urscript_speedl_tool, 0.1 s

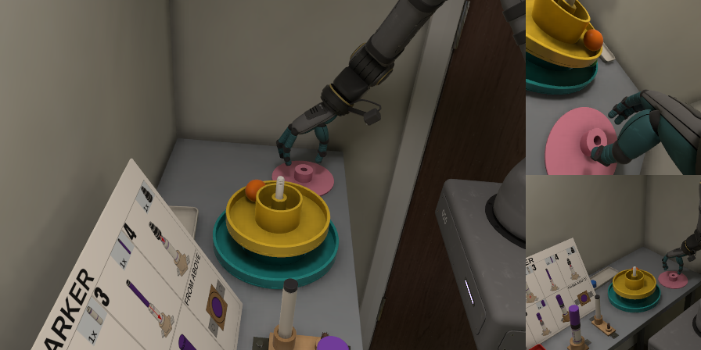R 106 539 818, 0 100 0, -99 0 -12, 47, tips 12 10 105, 18 69 105, 3 69 105. Base. Camera 593, 3 58 81, 100 -5 0

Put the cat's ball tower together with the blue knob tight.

speedl(in_tool([0.000, 0.000, 0.000, 0.00, 0.00, 0.00]), a=5)
rq_move(106)
set_thumb([0.000, 0.000, 0.000])
set_index([0.000, 0.000, 0.000])
set_middle([0.000, 0.000, 0.000])
set_base([0.000, 0.000, 0.00])
